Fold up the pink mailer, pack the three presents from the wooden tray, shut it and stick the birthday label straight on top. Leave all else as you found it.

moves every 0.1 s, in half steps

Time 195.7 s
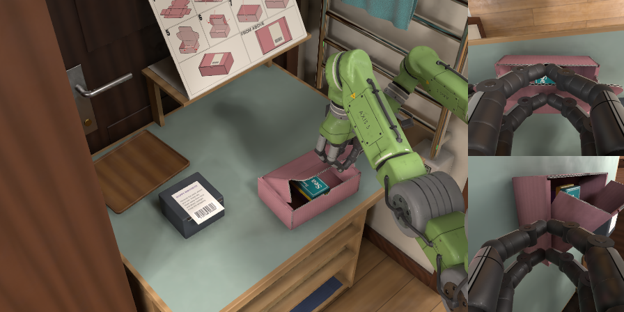C545 R566761517438567459444426463000t518495647i518507647m482505647r482493647e640708474 L549738481500600500416500445000t518506646i518493646m482495646r482508645e573692409

hold
Rt500503498i500495498 L497500496
L499500496
hold
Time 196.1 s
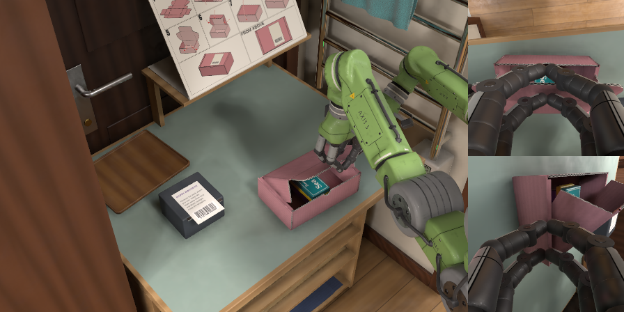C545 R566761517438567459444426463000t518495647i518507647m482505647r482493647e640708475 L549738481500600500416500445000t518506646i518493646m482495646r482508645e573692409

Rm500495497
Rr500504497
R497500492r500504498
R485508484m500495498r500504498 Li500504499
R478514477500498500500
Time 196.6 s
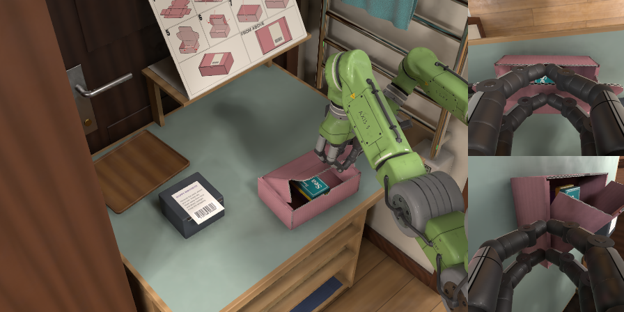C545 R565762516438567459444426463000t518495647i518507647m482505646r482493646e639709474 L549738481500600500416500445000t518506646i518493646m482495645r482508645e573692409

R483514483t500503498i500496498r500504498
R490514492
R497514494
R499518496 Lr500497499
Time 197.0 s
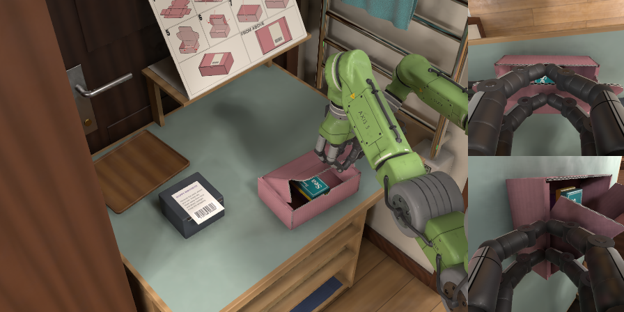C545 R562765514438567458444426463000t518495646i518507647m482505646r482492646e638710473 L549738481500600500416500445000t518506646i518493646m482495646r482508645e573692409

R502522498
R501526496
Rm500491497
R499522494t500505498i500490496m500486495r500505498
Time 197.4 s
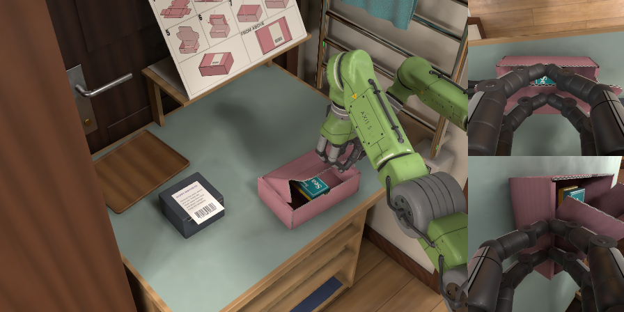C545 R562766514437566459446425462000t518496645i518510647m482510648r482495645e638710474 L549738480500600500416500445000t518506646i518493646m482495646r482508646e573692409

R499522494499500496500i500489496r500505498
hold
Rt500501500i500492498m500489497r500500501 L499506496
L508518488500498500500
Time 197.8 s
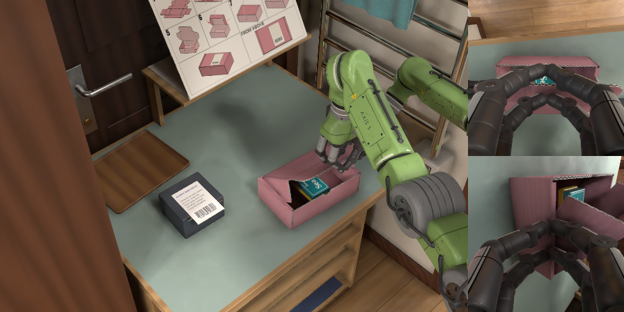C545 R562766515437566459446425462000t518497645i518510647m482510648r482497644e638710475 L549738480500600500416500445000t518506646i518493646m482495646r482508645e573692409

Ri500492497r500501500 L519530482
Rt500504498i500488495m500485494r500505498 L530542487502500502500
Rm500484494 L537550494502500502500
Rt500503499i500490496m500486495r500503499 L542554499502500502500
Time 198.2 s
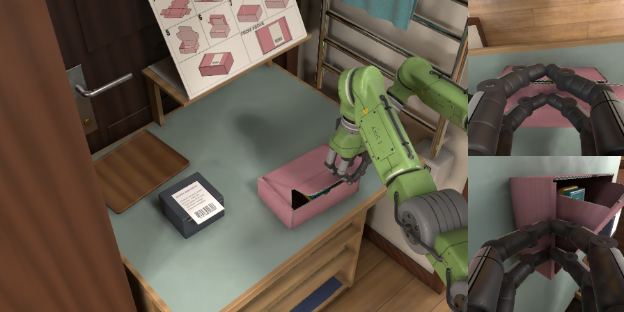C545 R562766515437566459446425462000t518498645i518510647m482510648r482497645e638710475 L555746477499600502417500445000t518506646i518493646m482495645r482508646e577698404

Rt500501500i500491497m500488496r500501500 L543556505504500501500
L540556507504500501500
L536556508505500503500
Ri500491497 L532556507509500505500
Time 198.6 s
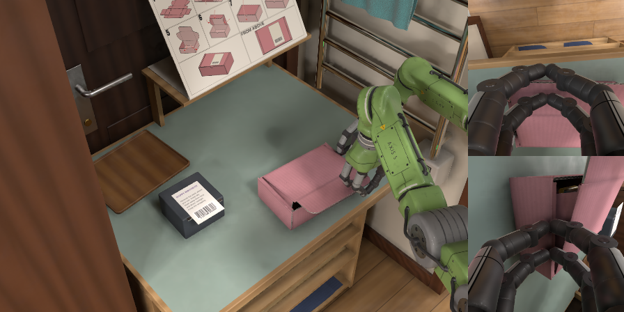C545 R562767515437566459446425462000t518497646i518511647m482510648r482497645e638710475 L564758479496600504417499445000t518506646i518493646m482495645r482508646e581705401

Rt500502499 L527554501509500505500
Rm500487496 L515548495507500503500
L507542493
L503544491
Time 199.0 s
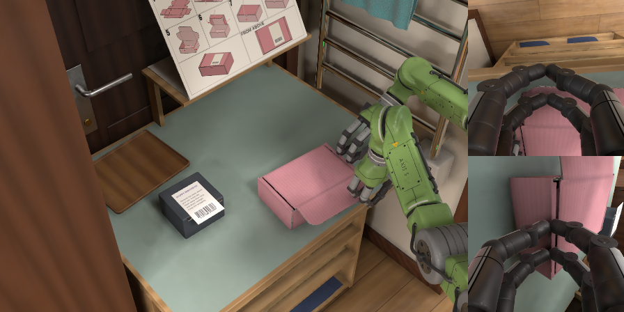C545 R563766515437566459446425462000t518497646i518511647m482510648r482497645e638710475 L569767479494599509417500445000t518506646i518493646m482495645r482508645e584711397

Rt500503499i500490497 L501546492
L499544496
L498538498m500502499
hold
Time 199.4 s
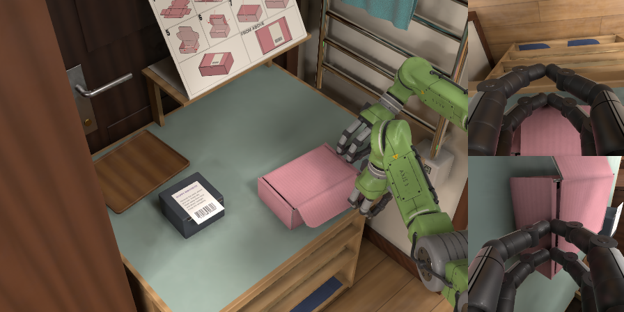C545 R563766515437566459446425462000t518498646i518511648m482510648r482497645e638710475 L569776477494599509417500445000t518506646i518493646m482495645r482508645e584714396

hold
L496500503m500503499
hold
L494498503502500502500
L493492505507500505500
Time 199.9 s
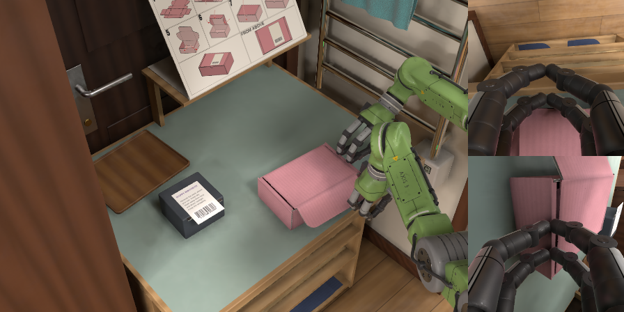C545 R563766515437566459446425462000t518498646i518511648m482510648r482497645e638710475 L569777477494599509417500444000t518506646i518493646m482495646r482508645e584714395

L492484512514500508500
L487476518516500509500
Rm500487496 L484472525516500509500
L481470530514500510500m500503499
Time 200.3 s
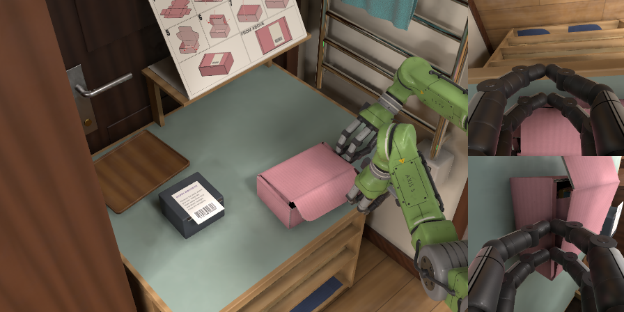C545 R562766515437566459446425463000t518498646i518511648m482510648r482497645e638710475 L567773480487597519417500444000t518506646i518493646m482495646r482509646e585715392

L479468532511502506500
L479464530504502501500
L479464530495500497500m500503499
L479474532486500490500r500496499
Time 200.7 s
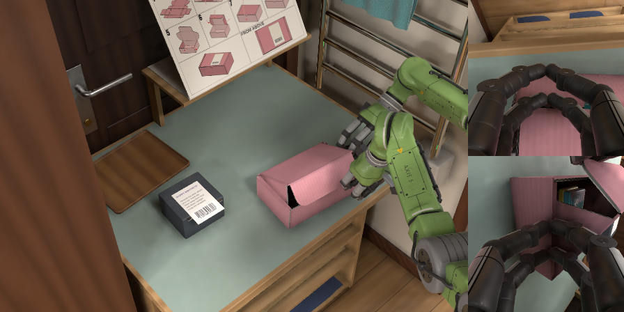C545 R562766515437566459446425463000t518498646i518511648m482510648r482497645e638710475 L563766486485596522417500444000t518506646i518493646m482495646r482509646e584713396

L480486528483500487500
L487502517486500488500
L495510507491502493500m500504499
hold
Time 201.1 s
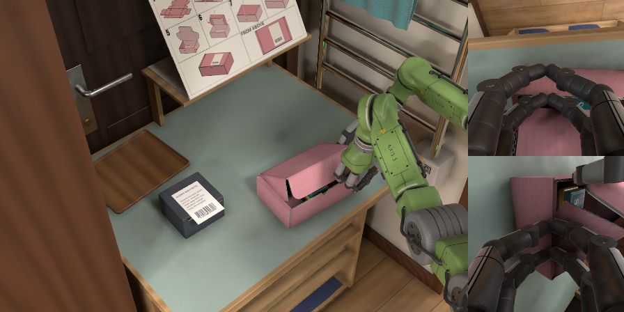C545 R562766515437566459446425463000t518498646i518511648m482510649r482497645e638710474 L561765489492599513417500444000t518506646i518493646m482496646r482509646e581708406

L498508500498500498500m500503499
hold
hold
R506478499499500494500
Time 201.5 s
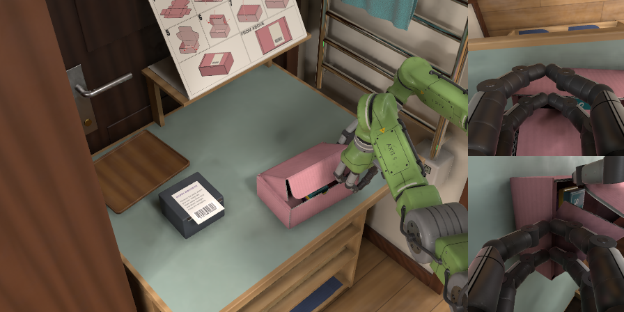C545 R562766515437566459446425463000t518498646i518511648m482510649r482497645e638710475 L561765489492599513417500444000t518506646i518493646m482496646r482509646e581708406

R511432504501502492500
R497396507510502486500t500502499i500492497m500491496r500502499
R481396495513500480500 Li500503498
R451426472509498484500t500502499i500493497m500493496
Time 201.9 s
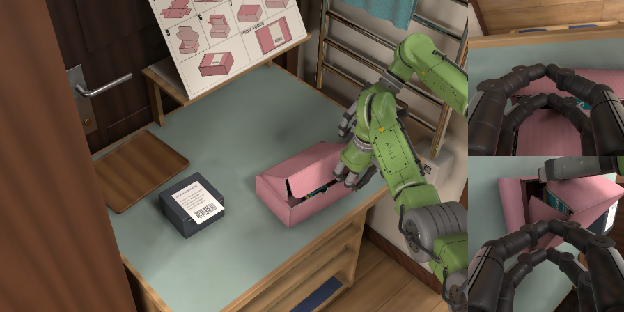C545 R562749516443574464438432460000t518497646i518509647m482506648r482494646e637704472 L561765490492599513417500444000t518506646i518493646m482496645r482508645e581708406

R432466457505498491500i500493497
R450502466
R483522487m500494497r500504498
R503526493 Lr500497499
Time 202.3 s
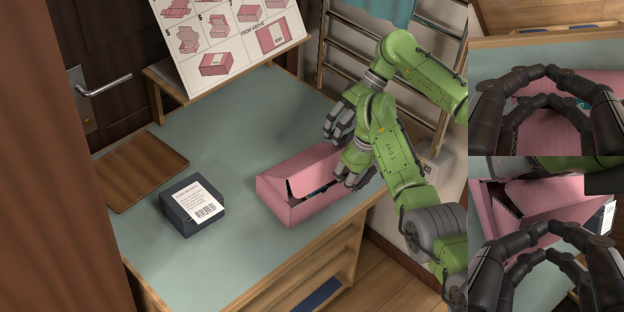C545 R552747510446577465436436458000t518497646i518509647m482505647r482493646e632702470 L561765490492599513417500444000t518506646i518492646m482496645r482508645e581708406

R510522490t500501499i500493497
R510526486t501508495i500478489m500481489r500518491 Lm500502499
R510530486t501506496i500481490m500483491r500515492 L497506496
R508524490t501500500i500493497m500494497r500504498 L497500494495502497500
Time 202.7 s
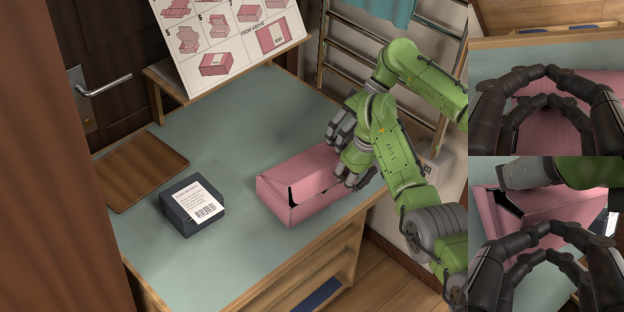C545 R553752508446576465436435458000t518498645i518509647m482505646r482494646e634705468 L561765490492599513417500444000t518506646i518492646m482496645r482508645e581708406

R505518493t500499500i500495498m500496498r500502499 L498494490493504495500
R505516493t500497501 L504500487
Rm500496498 L508510486498500498500
R503506493i500495498m500496498 L506522489
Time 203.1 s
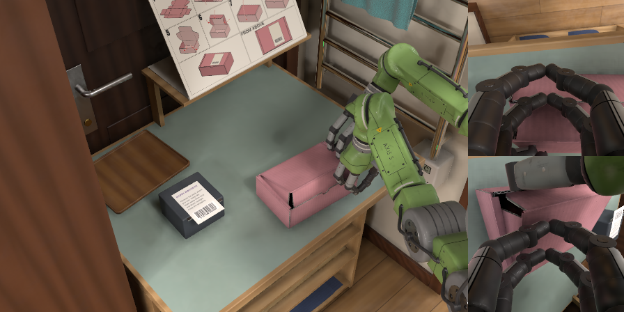C545 R554755507446576465436435458000t518497644i518509647m482505646r482492646e635706467 L562766488494599509416500445000t518506646i518492646m482495645r482508645e580707406

R505516491t500499500 L501524496
R507526491 L500518498
R505528491t500504498i500489494m500490494r500509495 Li500504499
R505526493t500507496i500484491m500485491r500514492
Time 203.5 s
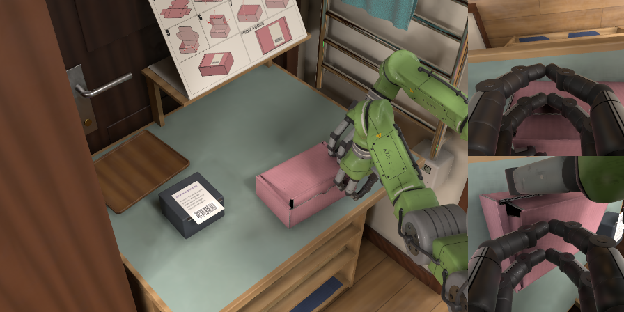C545 R555759506446576465436435458000t518497644i518509647m482505646r482493646e635708466 L562770487494599509416500445000t518506646i518492646m482495645r482508645e580709406

R503522493t501500500i500495497m500495497r500504498
R501520496t500498501i500497499m500498499r500501500
R501516496t500504499i500490496m500490496r500508497 L501496496
Rt500516492i500475486m500475485r500523487 L508488486
